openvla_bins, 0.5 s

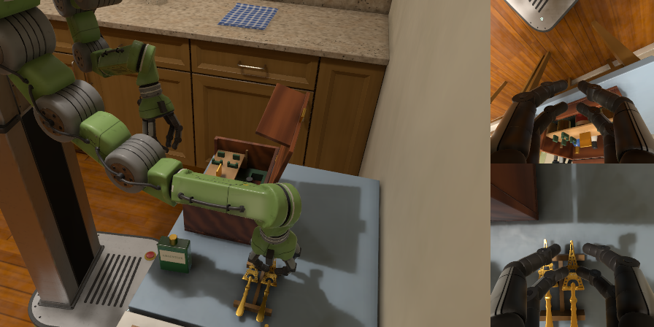R 66 227 946, 4 60 80, 97 18 -19, 30, tips 18 -23 147, 18 22 146, -18 13 144, -18 -13 144. L -226 -51 1182, 20 91 36, 75 -38 55, 13, tips 18 15 146, 18 -14 146, -18 -14 146, -18 14 146. Base. Camera 1570, 3 -79 -61

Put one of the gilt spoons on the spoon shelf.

97 86 93 126 124 115 60 128 128 128 128 128 128 128 128 128 128 128 128 128 128 128 128 128 128 27 128 128 128 128 128 128 128 128 128 128 128 128 128 128 128
